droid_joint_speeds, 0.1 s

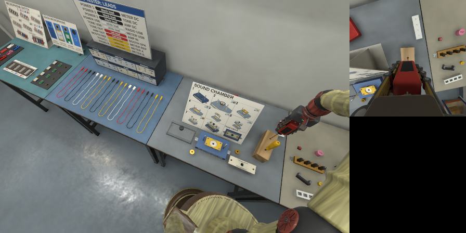R joints 3 23 31 79 0 46 -5, 658 -34 214, 0 0 -100, 4 -100 0, 41. Torso joints 314. Base. Camera 31 231 987, 38 29 -88, 61 -79 0

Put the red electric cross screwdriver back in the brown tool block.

[0.00, 0.11, 0.07, -0.02, 0.00, -0.16, 0.00, 0.76, 0.000, 0.000, 0.000, 0.00]
